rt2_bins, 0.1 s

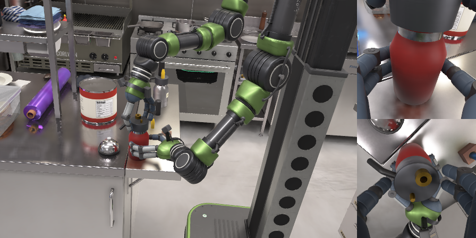R 457 198 136, -5 -8 -100, -52 -85 10, 68, tips 0 -44 145, 12 42 146, -12 42 146. L 452 200 57, 89 -43 -17, -44 -90 0, 57, tips 0 38 145, 12 -37 146, -12 -37 146. Base. Camera 331 1110 652, 0 -88 -48, -99 -5 9

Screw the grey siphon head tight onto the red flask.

0 128 128 134 129 127 140 115 128 128 128 128 128 128 128 128 128 128 128 128 128 128 128 168 128 128 128 128 128 128 128 128 128 128 128 128
